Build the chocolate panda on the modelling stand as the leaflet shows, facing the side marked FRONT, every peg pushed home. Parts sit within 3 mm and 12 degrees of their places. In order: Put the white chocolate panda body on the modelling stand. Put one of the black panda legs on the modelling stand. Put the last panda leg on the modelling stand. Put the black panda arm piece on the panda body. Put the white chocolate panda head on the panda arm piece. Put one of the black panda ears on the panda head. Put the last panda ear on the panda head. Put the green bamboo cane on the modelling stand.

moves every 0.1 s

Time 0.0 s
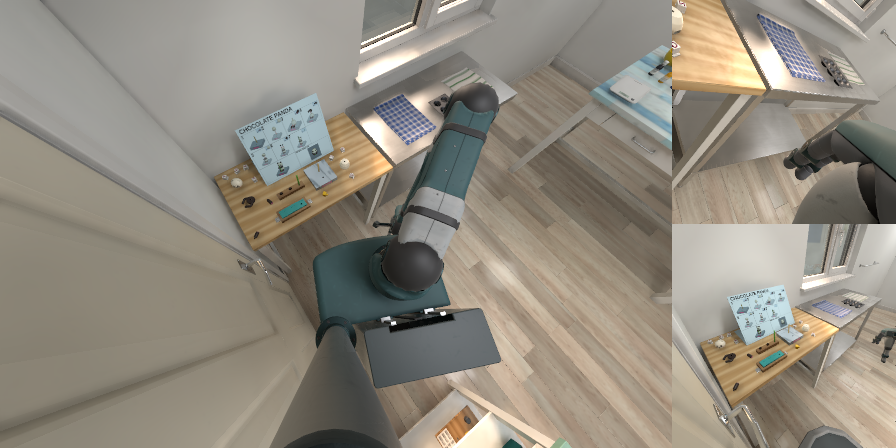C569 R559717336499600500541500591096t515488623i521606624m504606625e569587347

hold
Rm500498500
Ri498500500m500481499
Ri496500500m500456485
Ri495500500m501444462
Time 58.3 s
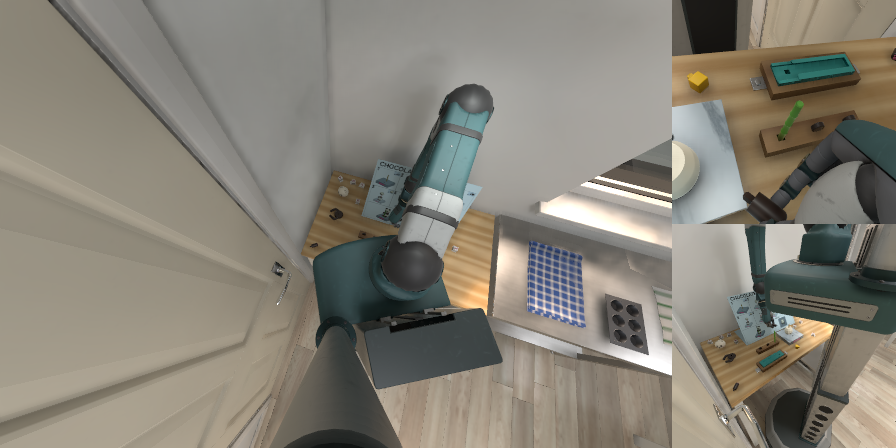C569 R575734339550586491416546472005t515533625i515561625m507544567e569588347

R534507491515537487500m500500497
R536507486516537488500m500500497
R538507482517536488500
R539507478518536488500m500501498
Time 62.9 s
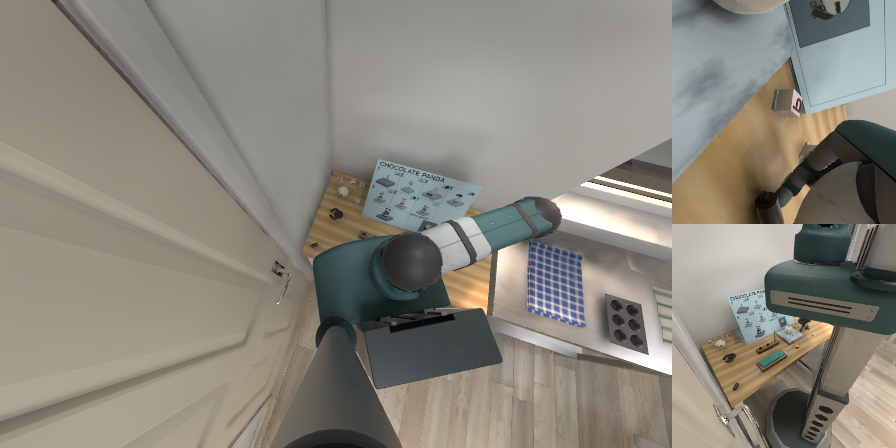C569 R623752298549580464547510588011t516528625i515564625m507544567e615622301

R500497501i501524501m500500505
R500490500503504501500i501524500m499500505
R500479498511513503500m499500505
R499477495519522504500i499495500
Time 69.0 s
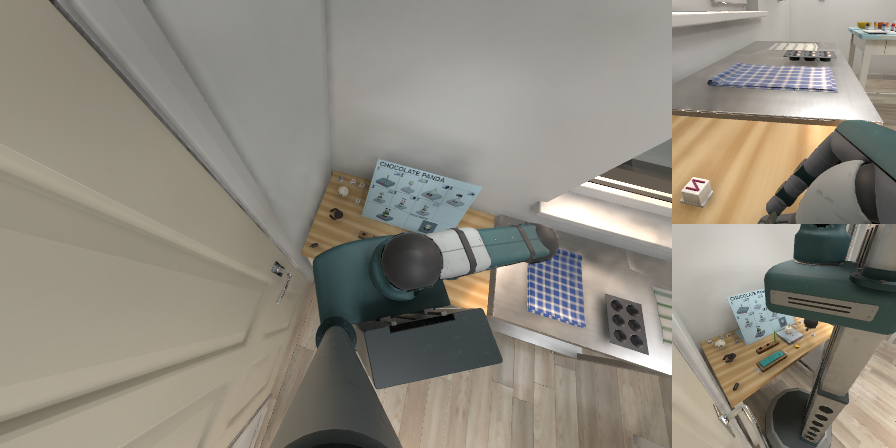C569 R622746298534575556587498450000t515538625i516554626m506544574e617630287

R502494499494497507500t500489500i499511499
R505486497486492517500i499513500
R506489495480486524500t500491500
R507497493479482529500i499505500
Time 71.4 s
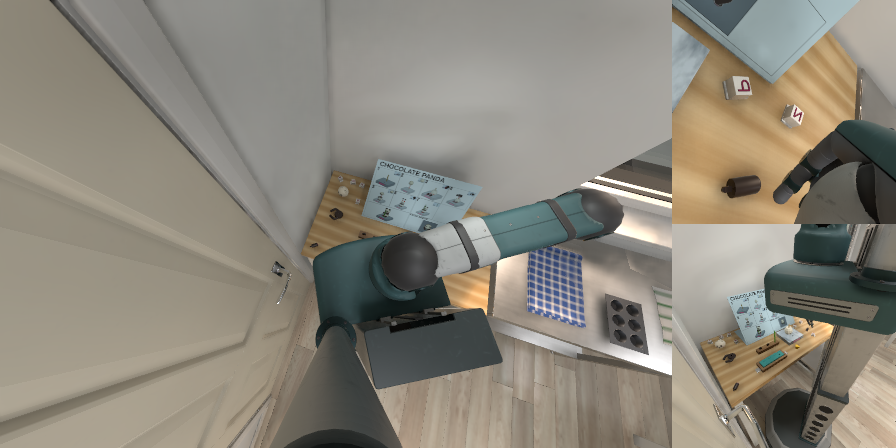C569 R620742291503593463570524567014t515527625i515567625m506544574e617598292

R489506510494474470500
R488509510492474470500
R487512511491475470500
R490516509492481475500
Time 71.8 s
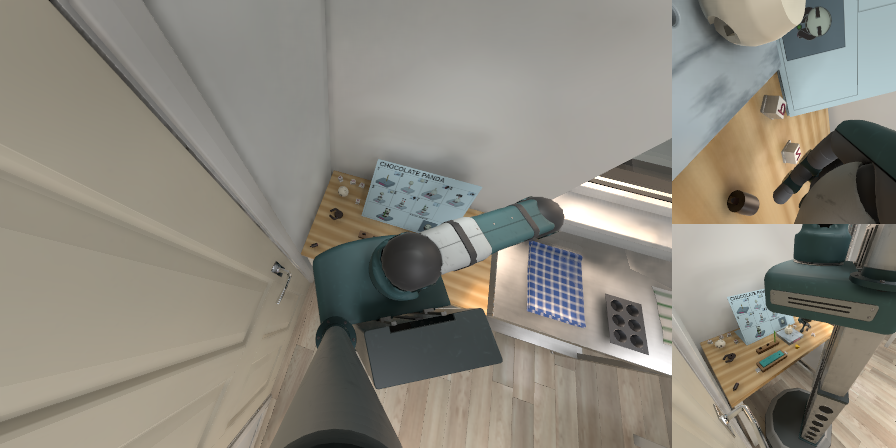C569 R616745296560572466543507590014t515527625i515567625m506544574e615621300

R497519506495488483500
R502517503497495491500
R504513500499499496500
R504510499
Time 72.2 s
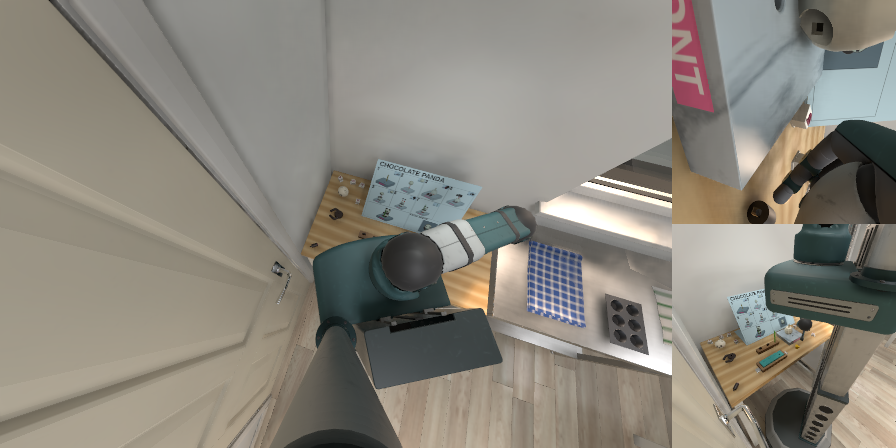C569 R618751296571563467538505592014t515527625i515567625m506544574e612634301

R504508499500501500500
hold
R501502500
R500501500
hold
Rt500504500i500498500
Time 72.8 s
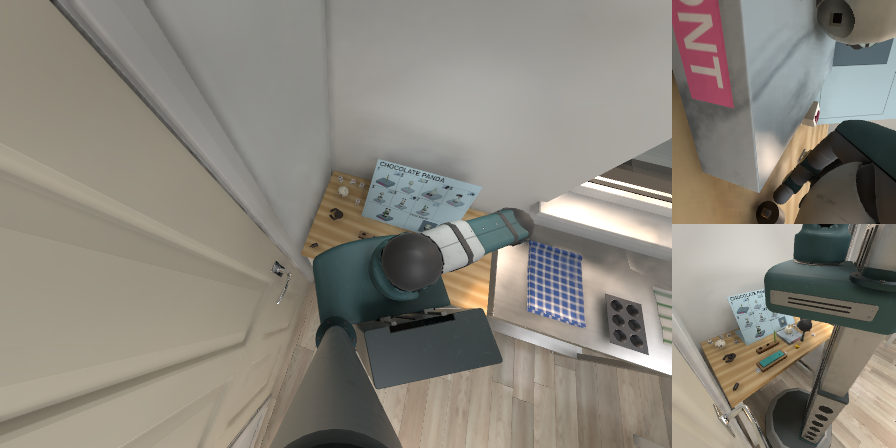C569 R619752296571563467538505592014t515527625i515567625m506544574e612636300

Rt500506500i500495500
Rt500506500
Rt500505500i501494500
Rt500505500i501494500
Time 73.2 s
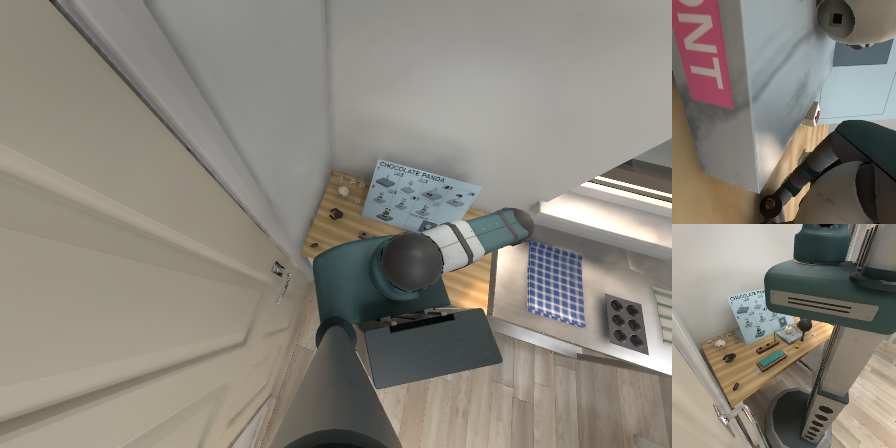C569 R619752296571563467538505592007t516532625i515565626m506544574e612636300

Rt500501499i501497499
Rt500504498i501494498m500500499
Rt500508497i501490497m500500497
hold
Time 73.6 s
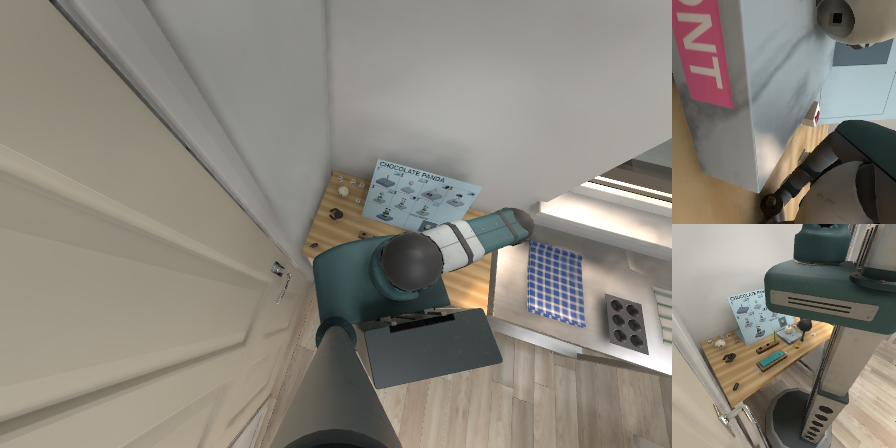C569 R619752296571563467538505592005t516534624i515563626m506544573e611636300

Rt500507498i501492498m500500497
Rm500500497
R500499500m500500497
R500497500m500500497
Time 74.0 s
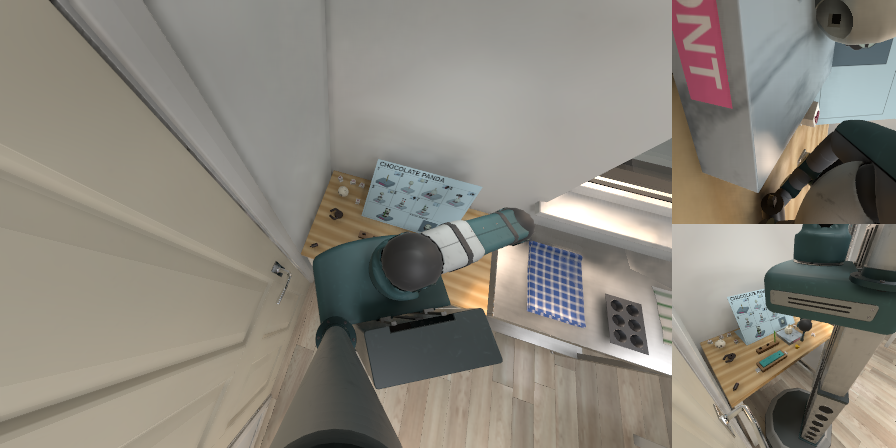C569 R619752296570563467538505592004t515534624i515563626m506544569e612636300

R500494500t500504499i501494498m500500497
R500491500t500502500i501496499m500500497
R500487500
R500485500m500500501
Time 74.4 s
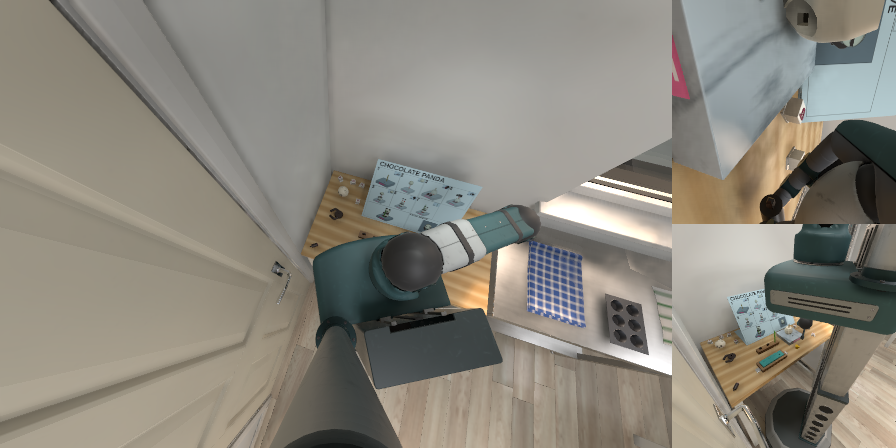C569 R618748296570563467538506592006t515533624i516563626m506544566e612632300

R500488500t501504499
hold
hold
R503495499512510506500
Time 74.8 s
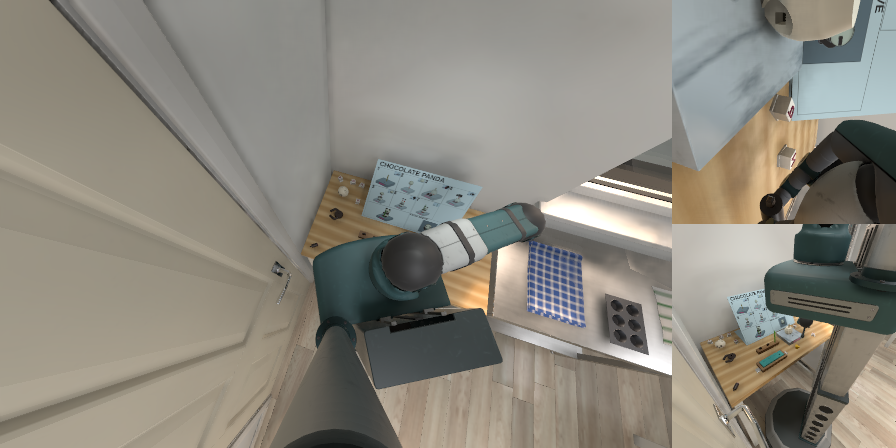C569 R619745296569564467540504592005t516533624i516563626m506544568e613630301

R505491499524521512500
R506492499528525515500
R505496499529526515500
R505498499529528514500
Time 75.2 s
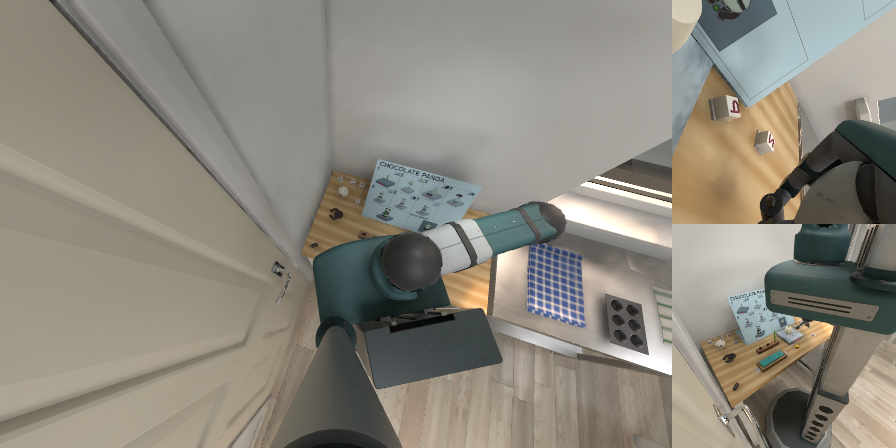C569 R620744296542588479573482566005t516533624i516563626m506544568e616621297

R506498498529528513500
R505499497528529513500
R504499497528529512500
R504500497528529511500
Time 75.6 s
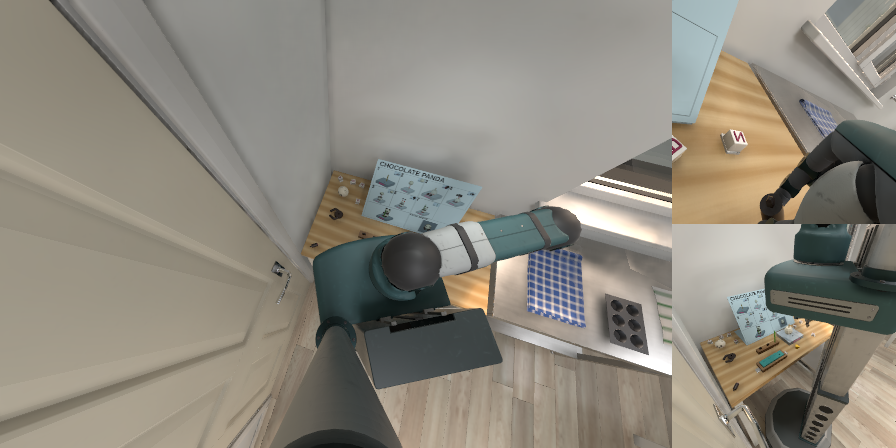C569 R621744296520598507596479520005t516533624i516563626m506544568e618617292

R504500497528530511500
R503500496527530511500
R503501496527530510500t500505498i500494498
R503502497527531510500t500506498m500500499
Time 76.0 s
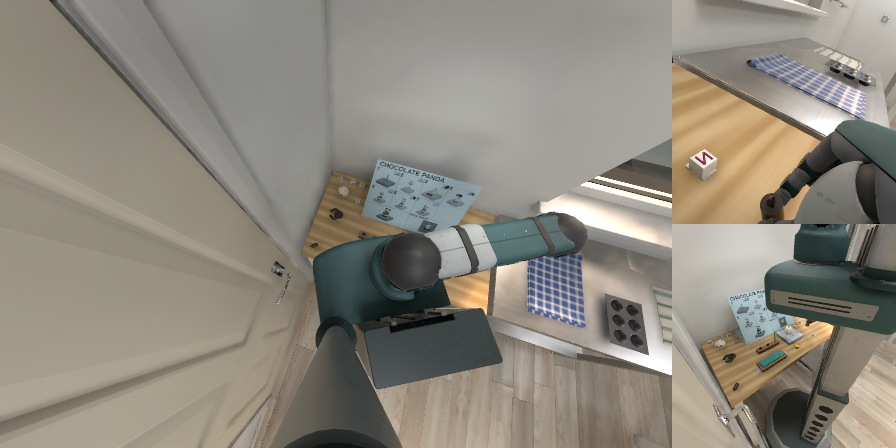C569 R622744297516591539595497470005t516533624i515562625m506544568e619616288

R502504497526530510500i501493498m500500498
R501510497522525508500t500507498i501492498m500500497
R500514497516519506500m500500497
R500510498509511503500t501506499i501494499m500501498
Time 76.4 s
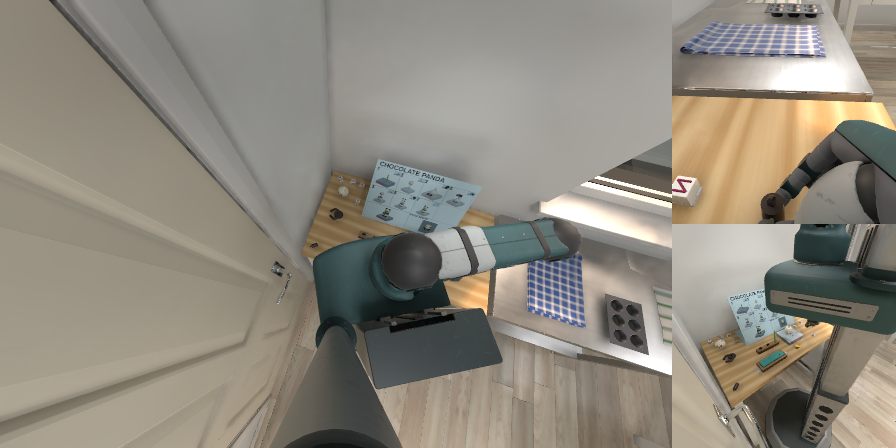C569 R623748297523578558579520442005t516534624i515562625m507544564e619620286

Rt500503499i500496499
Rm500500502
Rm500499503
Rm500499503
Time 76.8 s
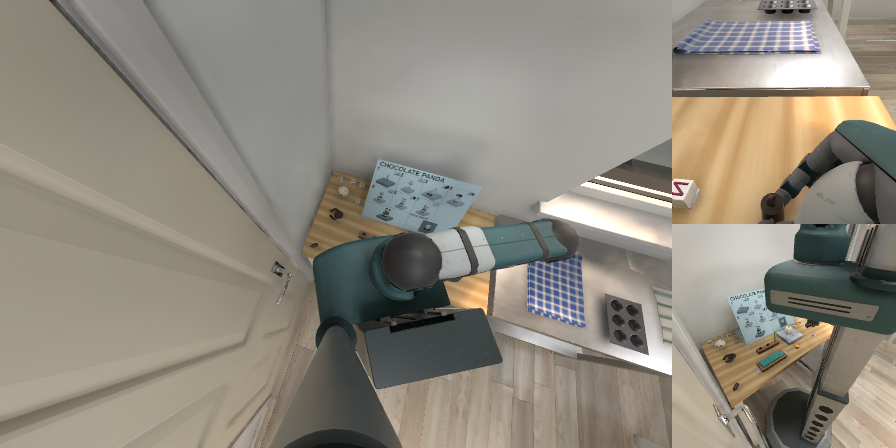C569 R623748296524578558578520441005t516533624i515562626m507544566e619621286

hold
R500502500
R500506500
R500507500
R500506500
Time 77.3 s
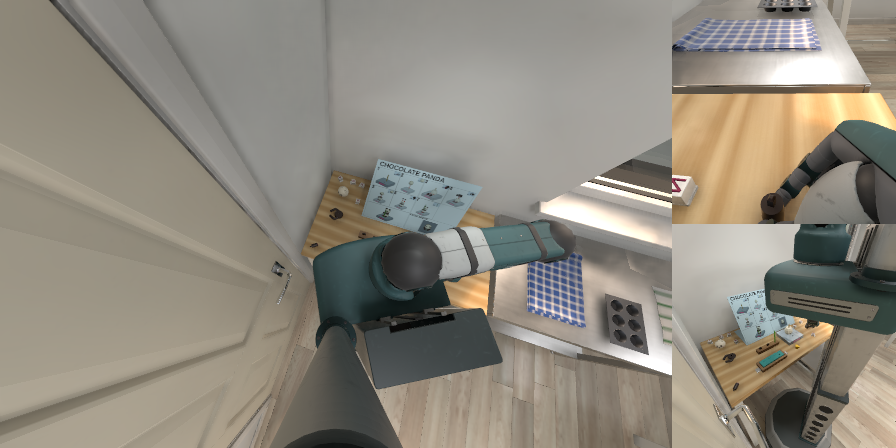C569 R623750296524578558578520441005t516533624i515562626m507544567e618623286

R500505500
R500504500
hold
R500501500
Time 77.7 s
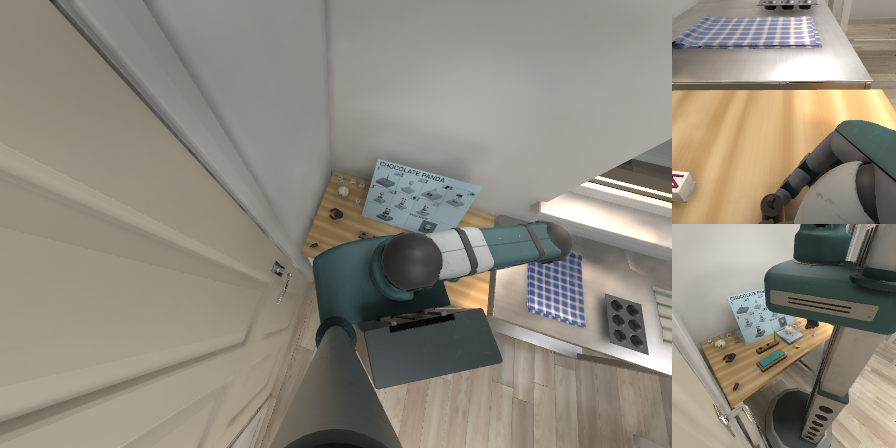C569 R623751296524578558578520441005t516533624i515562625m507544567e618624286

hold
Rt500505499
Rt501506499i501495499
Rt500503499i500497499
Rt500499500i500501500
Rt500498500i500502500
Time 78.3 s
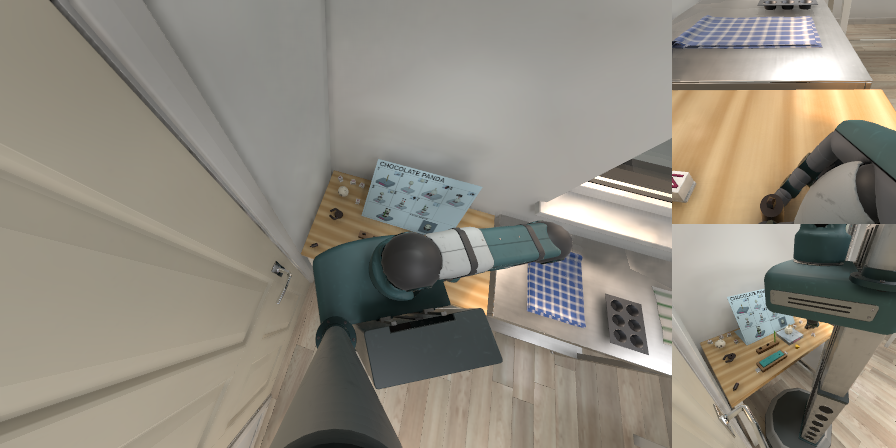C569 R623751296524578558578520441007t516531624i515562625m507544567e618625286

Rt500496500i500505500
Rt500496500i500505500
hold
Ri499505501
Ri499505501
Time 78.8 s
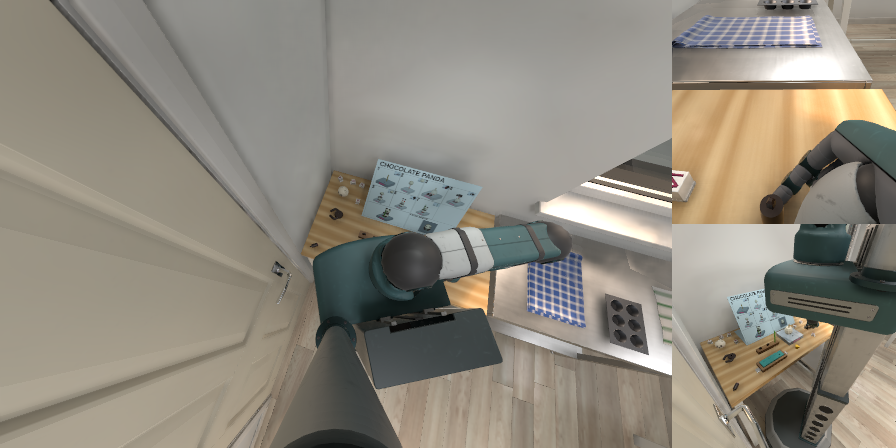C569 R623751296524578558578520441012t516527624i516565625m507544567e618625286

hold
Ri499505501
Ri499506501
R500500500
Ri498507501
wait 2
R500497500t500501500i499505501
R500492500
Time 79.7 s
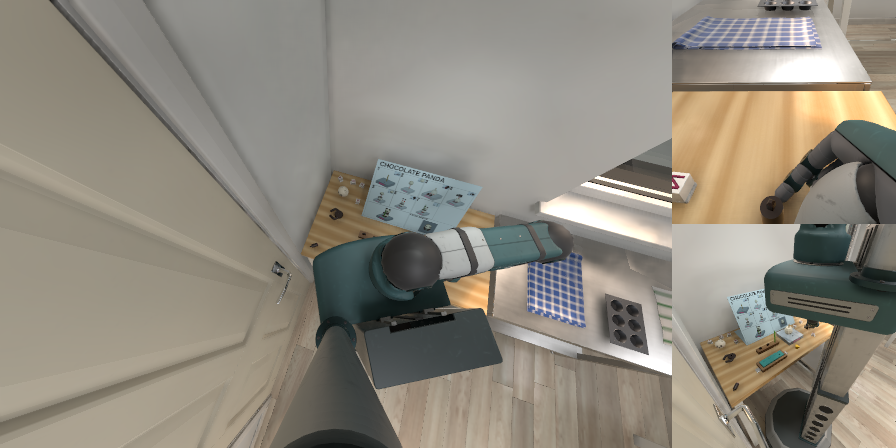C569 R623751296524578558578520441015t516527624i514570626m507544567e618624286

R500486500i500500499m500500501
R500482500499499500500t500499500i501496499m500500502
R500475501493492499500m500501504
R500472502487485497500
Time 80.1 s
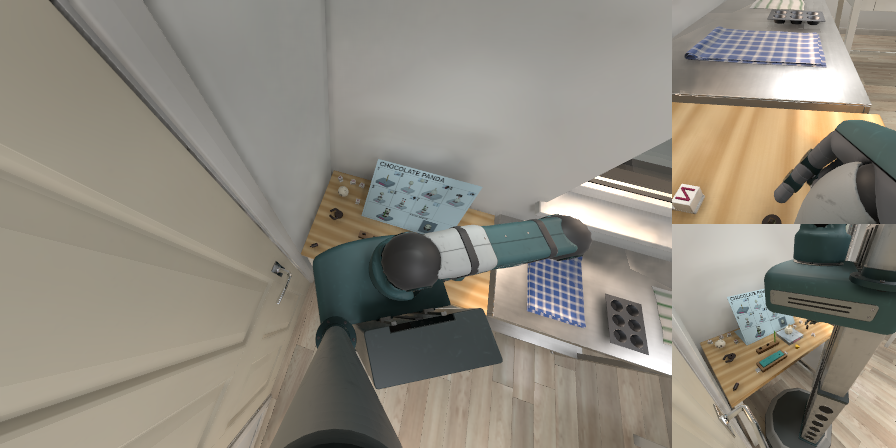C569 R623741296520581554583515446014t516527624i515568625m507544570e619616286

R500479503481477494500t499499500m500501503
R500489504477472493500i500499500
R500495505475470493500m499500502
R500498505475470493500
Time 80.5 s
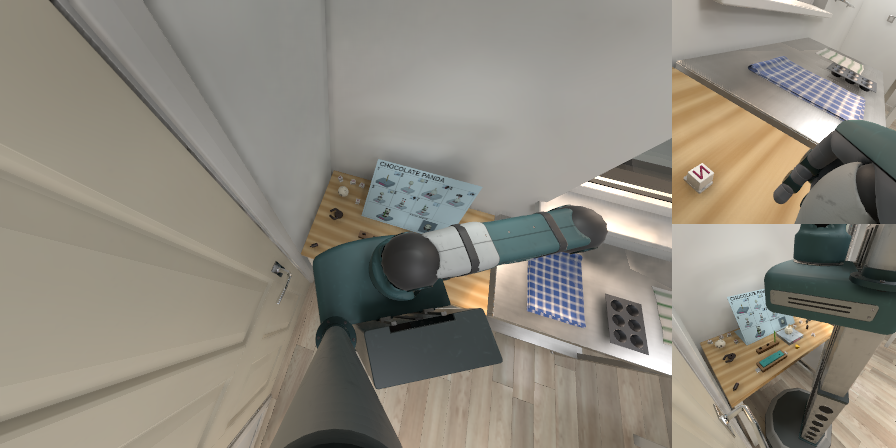C569 R623737296512595529598493483014t515527624i515568625m506545572e619608288

R499498505475470492500
R498499505475470492500m500499501
R497499505475470492500
R497499505475470491500m500499501
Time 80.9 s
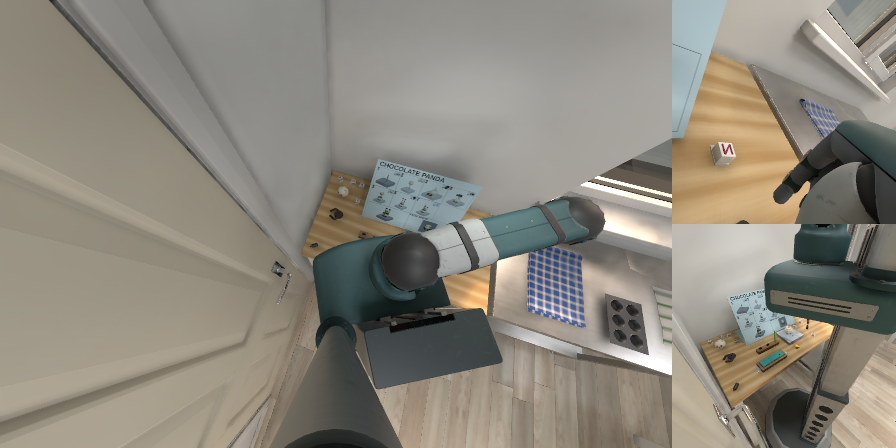C569 R622737297517598498593484532014t515527624i515568625m506544573e618606292

R497499505475470491500m500500501
R497500504475470490500
R496501504474471490500
R496503503475472490500
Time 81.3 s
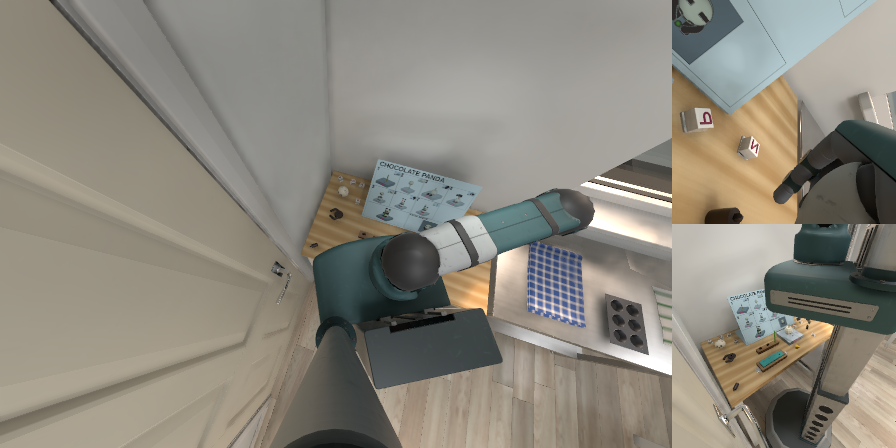C569 R621736298538588473567493574014t515527624i515568625m506544574e617608298

R497509502479477491500
R497515502485483493500
R498511501492491496500
R499504500497497499500
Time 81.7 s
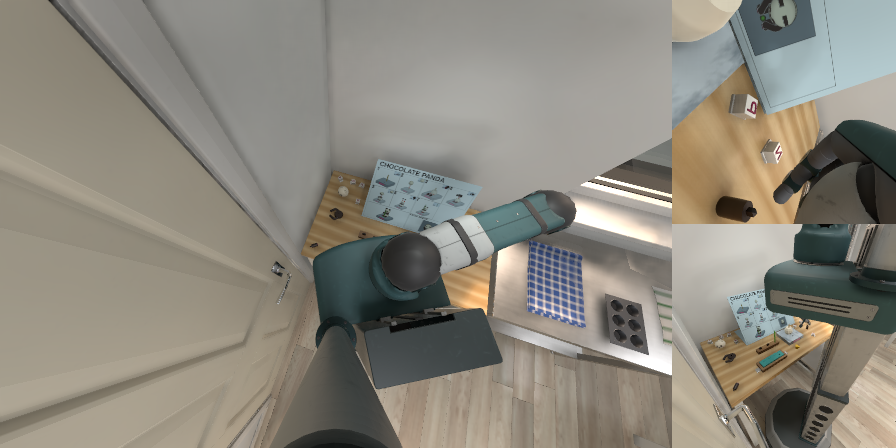C569 R621740298552579467550504587014t515527624i515568625m506544574e616614300

R500500500
hold
R500501500
R500508501500500499500
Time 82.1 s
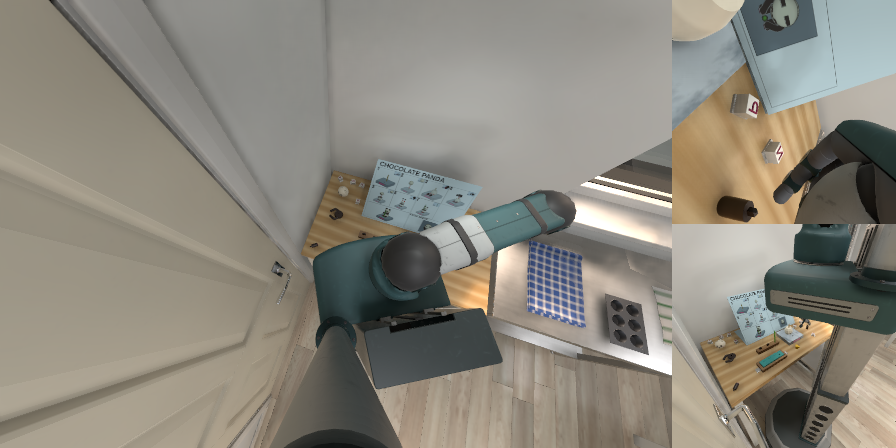C569 R621741298552579467550504587014t515527624i515568625m506544574e616614301

R501515501500499499500
R501518501
R502516501
R502513500500500499500
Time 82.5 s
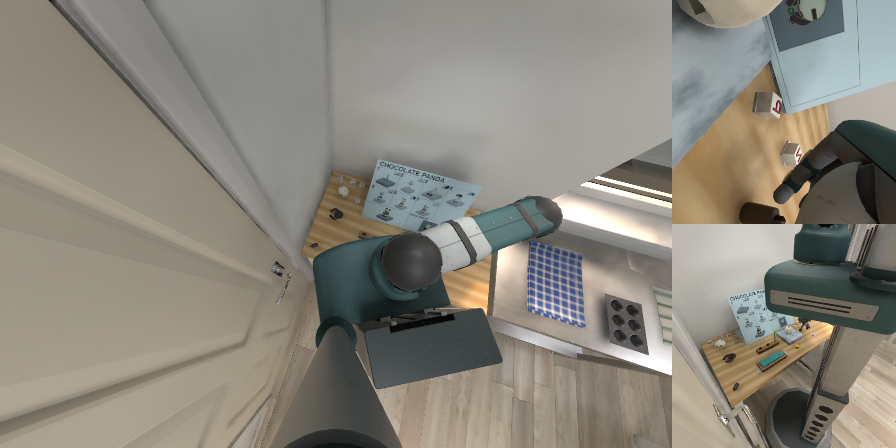C569 R622748298553578467549503587014t515527624i515568625m506544574e615621301

R501511499
R502508499
R502506499
hold
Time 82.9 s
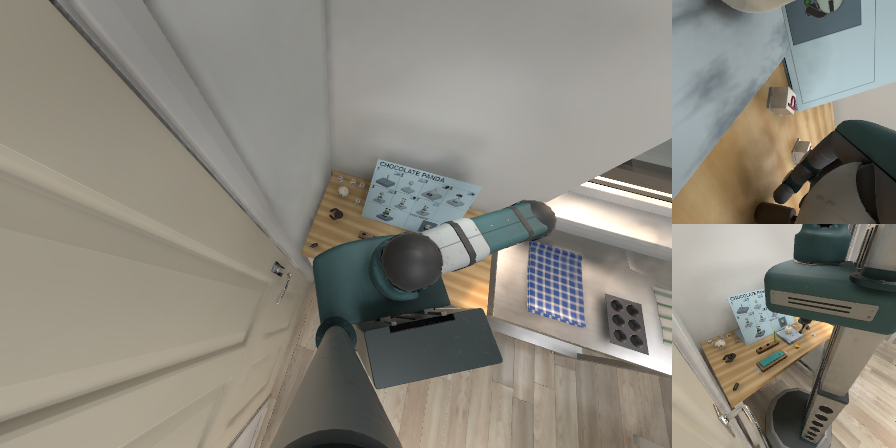C569 R623751298553578466550503587014t515527624i515568625m506544574e615625300

R500501500
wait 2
Rt500504500i500496500
hold
Rt500504500i500495500
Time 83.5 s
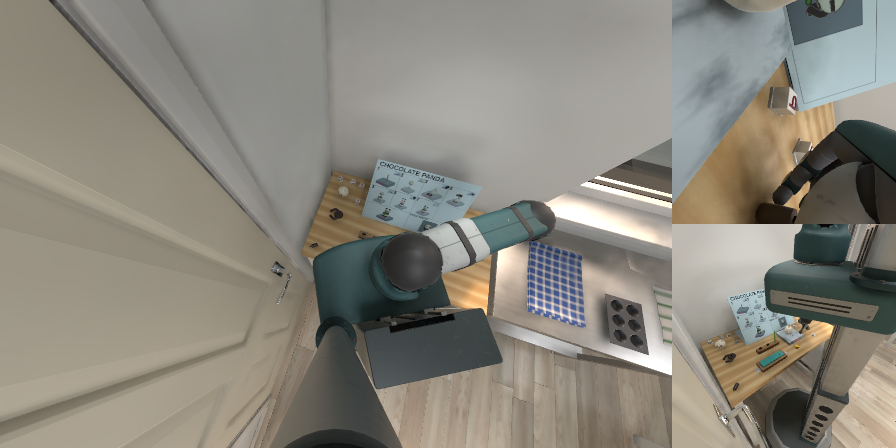C569 R623751298553578467550503587010t515529624i515565625m506544574e614625300

Rt500504500i500495500
Ri500495500
Rt500504500i500495500
Rt500501499i500498499
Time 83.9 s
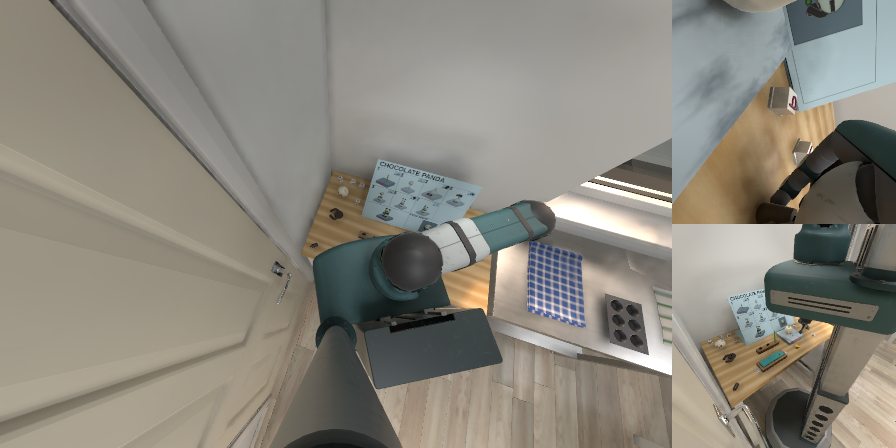C569 R623751298553578467550503587006t515531624i515561626m506544574e615625300

Rt501505498i501494498m500500498
Rt501507497i501493497m500500497
Rt501508498
Rm500500497
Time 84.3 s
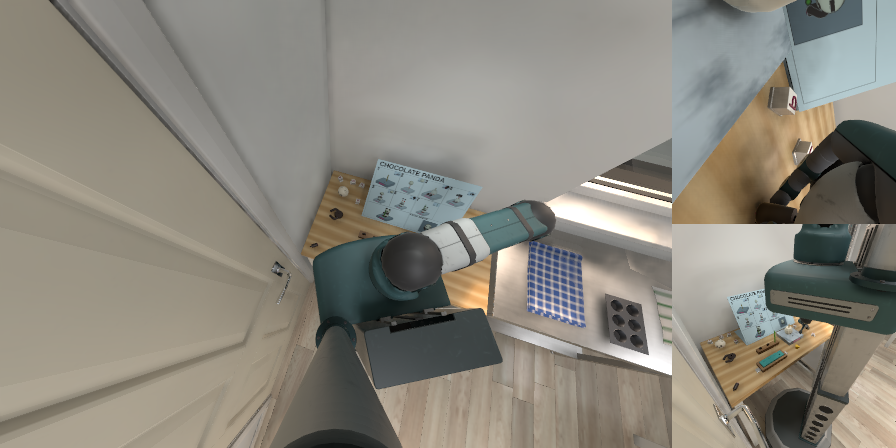C569 R623751298553578467550503587005t515532624i516560625m506544572e614625300

Rm500500497
R500499500m500500497
R500497500
R500494500m500500497
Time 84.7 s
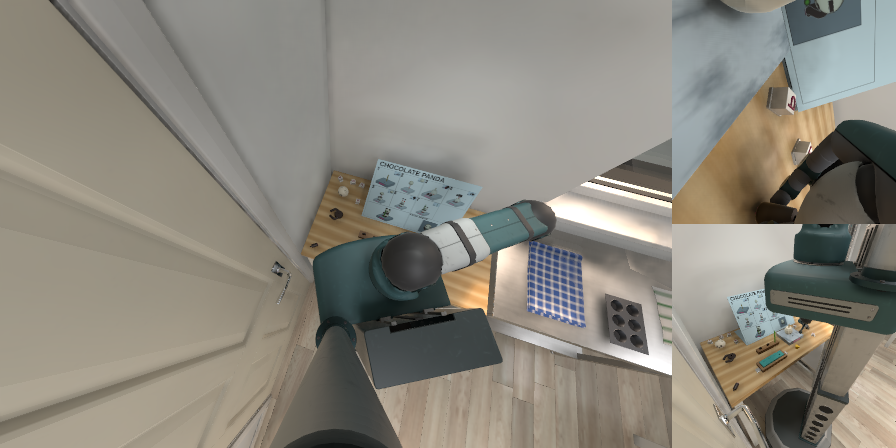C569 R623751298553578467550503587005t515532624i516560625m506544569e615625300

R500492500
R500489500
R500487500m500500497
R500489499
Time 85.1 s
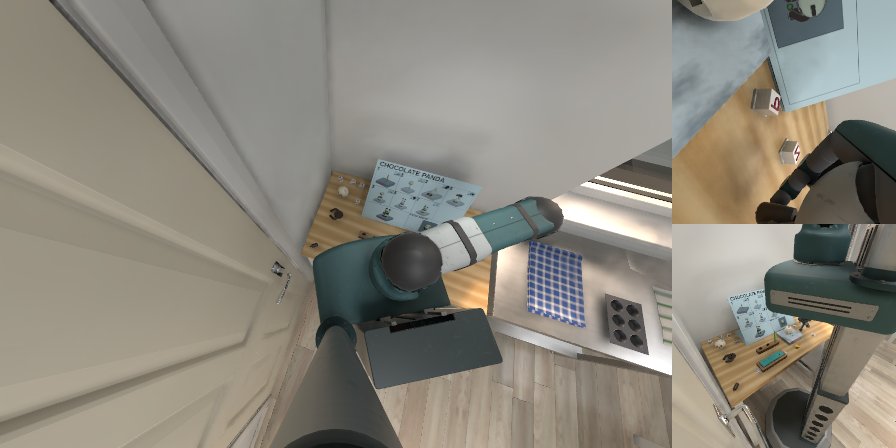C569 R623746298553578467550503587005t515532624i516560625m506544566e615620300

R500495499
R500498500500500500500m500501498
hold
R500500500
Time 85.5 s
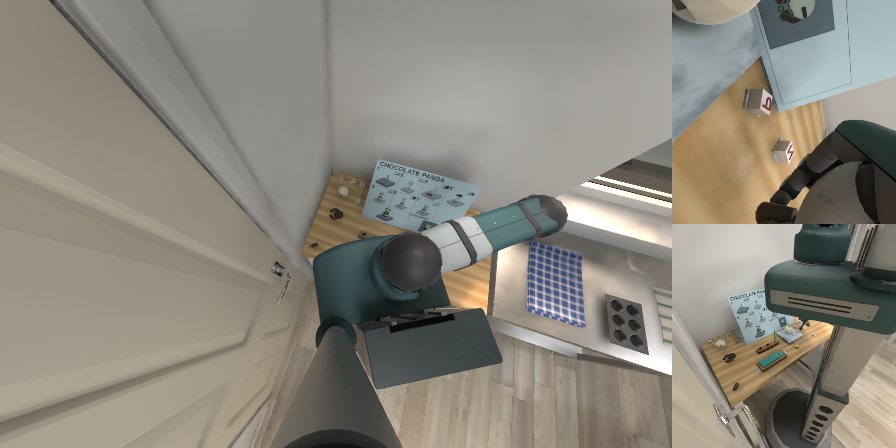C569 R623745298553578467550503587005t515532624i516560625m506545564e615619300

R500498500494497505500
R499492501485490515500
R497491503479484523500
R495495503478481526500
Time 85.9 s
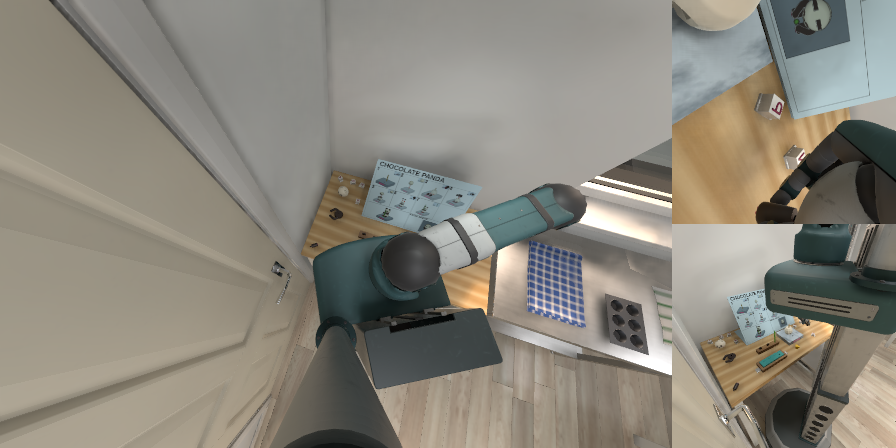C569 R622743298544580458535528590005t515532624i516560625m506545563e615606302

R495498502479479528500
R496499502480478530500
R496499503482477531500
R495500503484477531500
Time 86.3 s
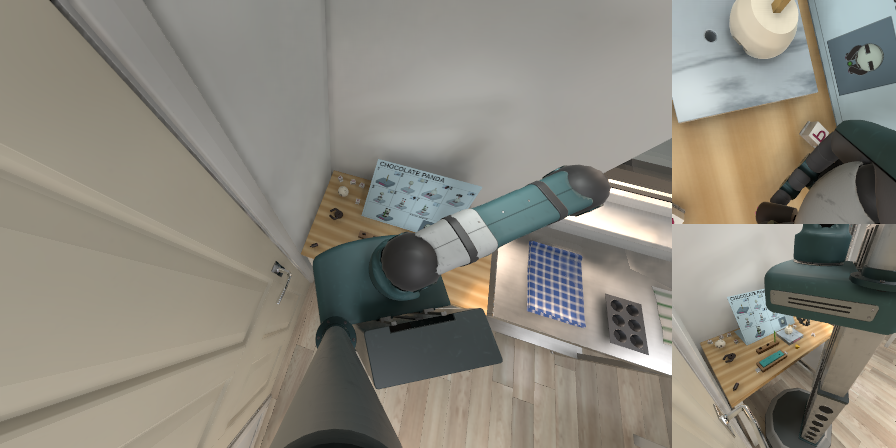C569 R619743298525580446486558580005t515532624i516560625m506545563e613595304

R496500503487477532500
R496500502489477533500
R496501501491478534500
R496501501493479535500
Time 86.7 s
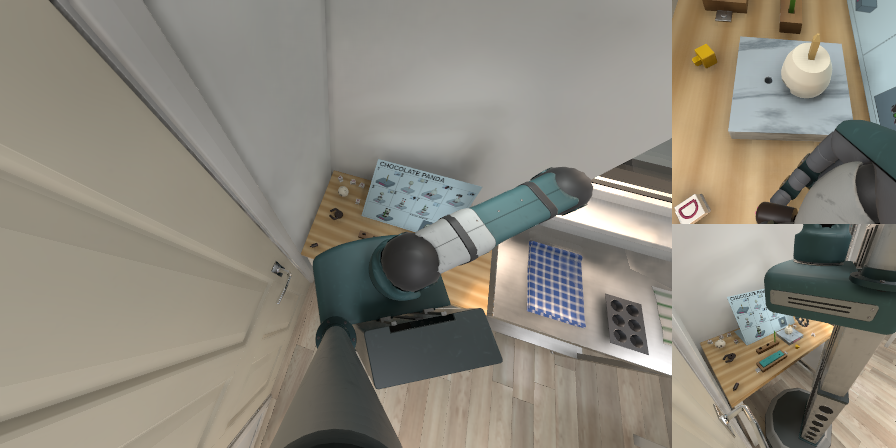C569 R617743299510579439441554560005t515532624i516560625m506545563e613603307

R497502501495480536500
R497505501497482537500
R496509502499485533500
R496515502500490524500
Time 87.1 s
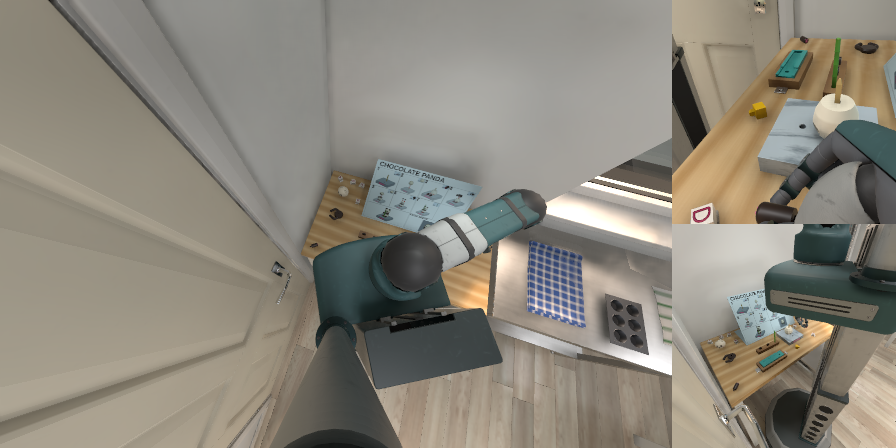C569 R614745299484574435406510533005t515532624i516560625m506545563e611628307

R497515501500495515500
hold
hold
R499501501
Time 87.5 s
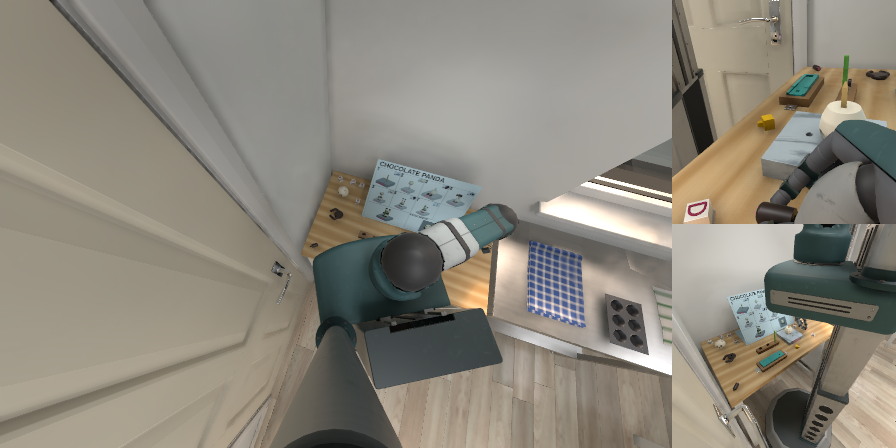C569 R614748299478572434404497529005t515532624i516560625m506545563e607641306

hold
R499503500500500500500
R499507500
R499509500
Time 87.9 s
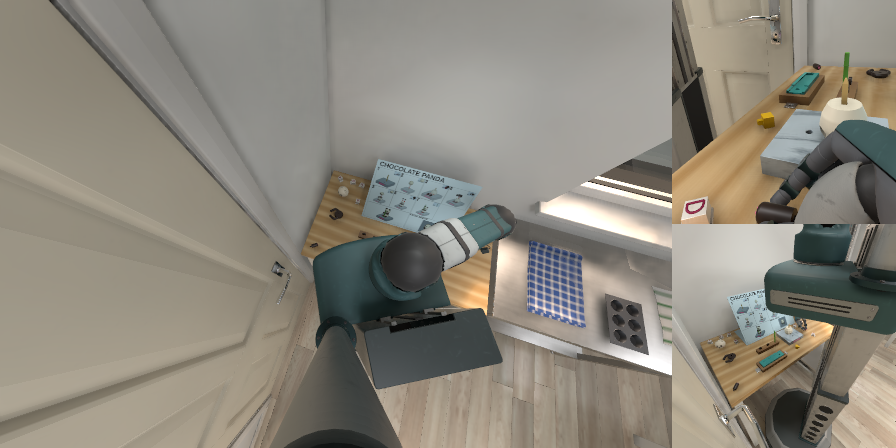C569 R613749299478571434404497529005t515532624i516560625m506545563e606643306

R500507500
R500505500
R500504500
hold
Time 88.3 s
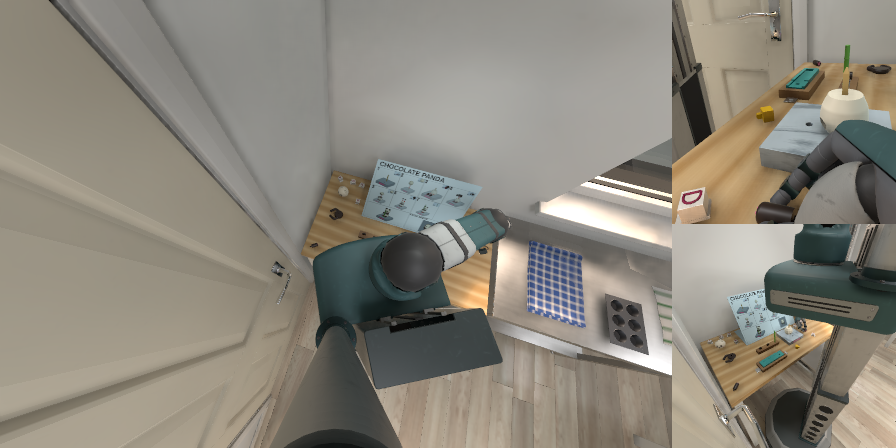C569 R613752299478571434404497529005t515532624i516560625m506545563e605647305

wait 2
Rt500503499i500497499
Rt499500500i500499500
Rt500498500i500502500
Rt500496500i500504500
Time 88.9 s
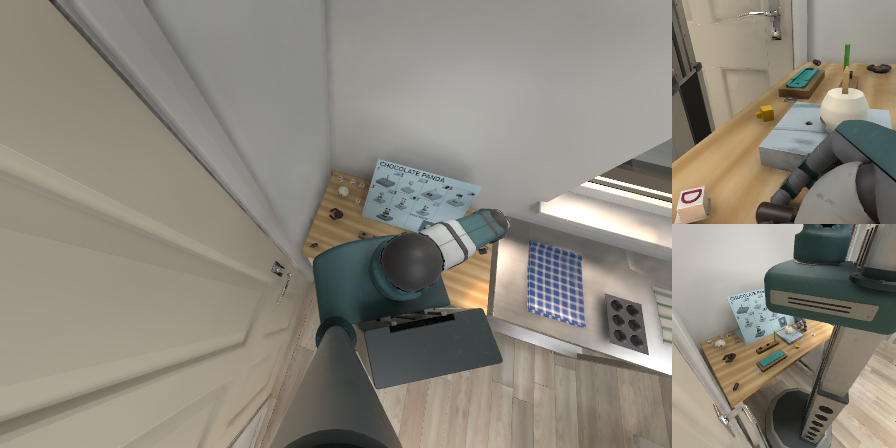C569 R613752299478571434404498529007t515532624i515561625m506545563e605647305

hold
Ri500502500
hold
Rt500499500
hold
Rt500499500
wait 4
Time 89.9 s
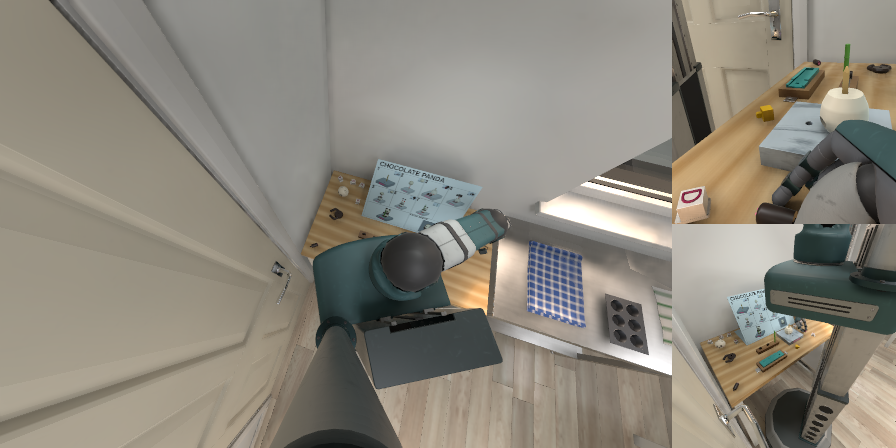C569 R613752299478571434404498529012t516528624i516564625m506545563e605647305

R500496500t500500501i500502501m500498511
R500491500
R500488500i500501500
R500485500499501499500m500500502
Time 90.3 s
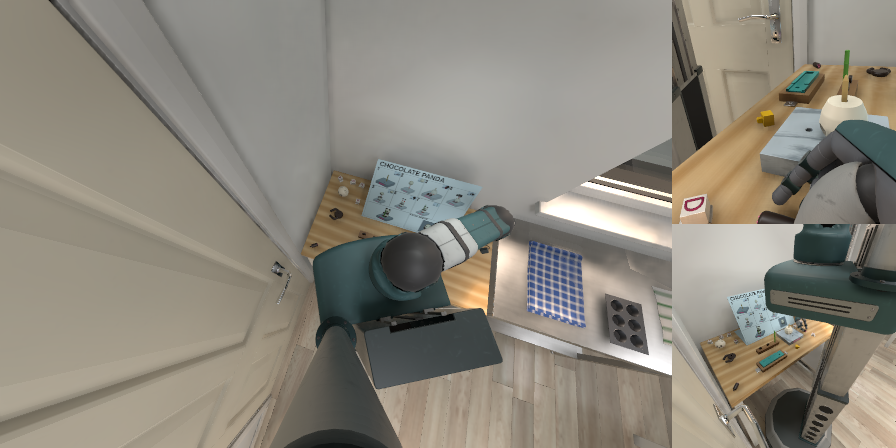C569 R613749299478572434404498529012t515528625i516566626m506543573e606642306

R501481499494508489500m500501501
R501478498489515479500
R501483496487522474500
R502491496487527471500
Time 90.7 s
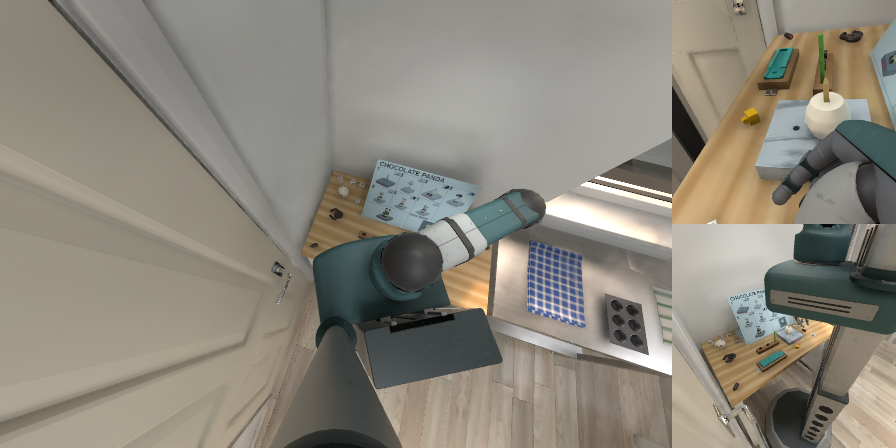C569 R614741298483567428415527546012t515528625i516566625m506544574e612622307

R503497495488530471500
R504499495490531473500
R504500495492533474500
R503500495494534474500
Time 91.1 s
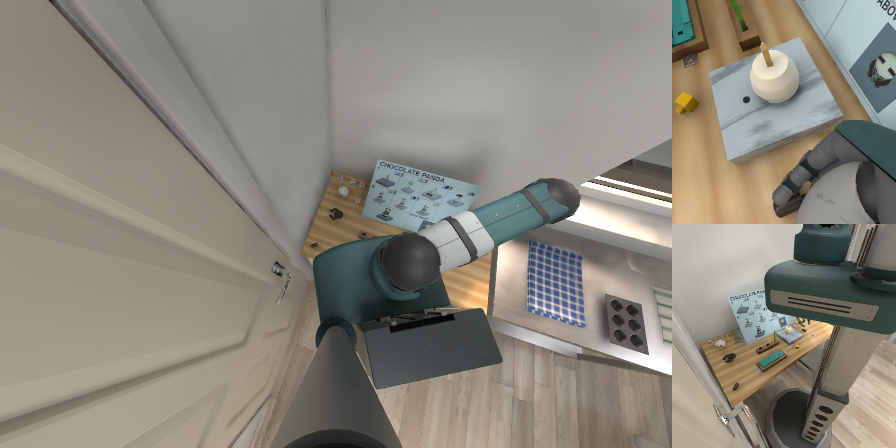C569 R615741297475564427462563568012t515528625i516566625m506544574e614607304

R503501495496536475500
R503501495498537477500
R503501496500537478500
R502502497502537478500
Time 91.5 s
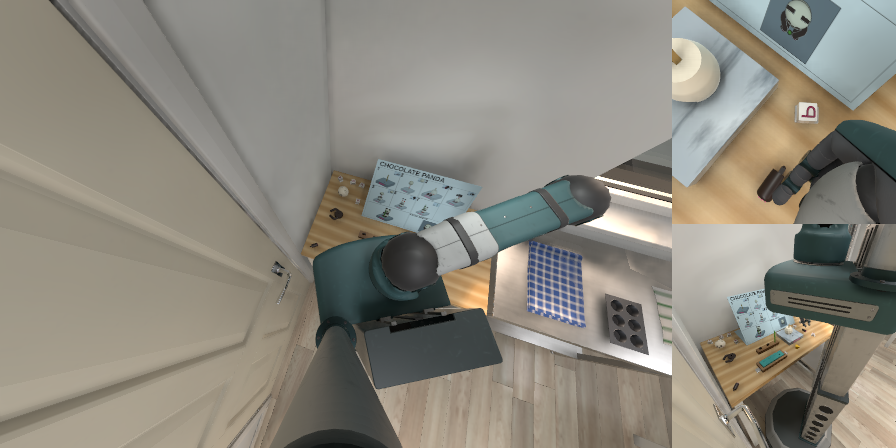C569 R615741296462572442526568568012t515528625i516566625m506544574e615597299

R501503497504537479500
R500503497507538480500
R499503497509538481500
R498503497511538482500
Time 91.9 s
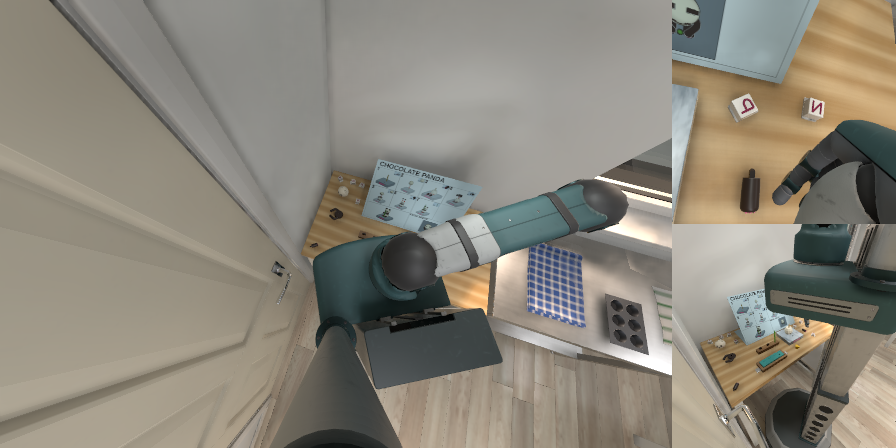C569 R615743296461588473577547543012t515528625i516566625m506544574e616595294

R496502495513537483500
R494500493515537483500
R491497490517537485500
R490495488518537486500
